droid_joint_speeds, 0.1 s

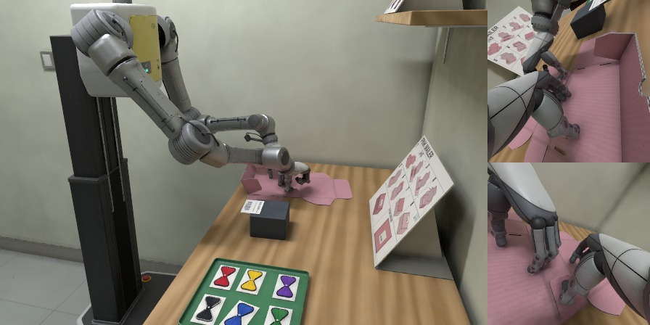R joints 39 8 -68 61 31 -21 25, 624 140 817, 4 28 -96, 67 70 24, 26, tips 15 21 120, 17 80 123, 7 47 80, -11 43 71. L joints 5 13 -13 98 35 -69 -37, 534 203 818, 1 0 -100, -64 77 0, 62, tips 12 -13 133, 24 -93 135, 6 -90 135, -11 -94 131. Torso joints 901. Base. Camera 667 -1251 1430, -17 92 -35, 98 18 -1

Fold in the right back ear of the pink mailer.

[-0.05, 0.21, 0.09, 0.46, -0.12, -0.26, 0.11, 0.76, 0.000, 0.000, 0.000, 0.000, 0.000, 0.000, 0.000, 0.000, 0.000, 0.000, 0.000, 0.000, 0.00, 0.00, 0.00, 0.00, 0.00, 0.00, 0.00, 0.35, 0.000, 0.000, 0.000, 0.000, 0.000, 0.000, 0.000, 0.000, 0.000, 0.000, 0.000, 0.000, 0.000, 0.000, 0.000, 0.00]
